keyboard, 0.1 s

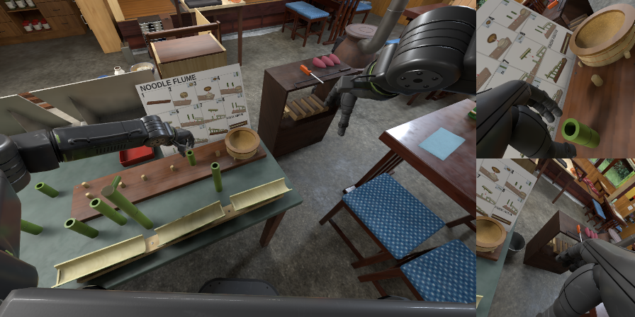R 219 279 333, 0 100 0, 3 0 100, 81, tips 13 -10 103, 18 89 104, 3 90 105, -11 90 102, -24 88 86. L -191 541 454, -2 100 -1, -36 -2 -93, 38, tips 13 -13 105, 18 -63 106, 3 -64 106, -11 -59 103, -24 -59 92. Base. Camera 630, 0 80 60, 100 0 0

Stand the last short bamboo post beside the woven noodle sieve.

L> a22 r1 w1 q2 z21 thumb 0 -1 0 little 2 3 1
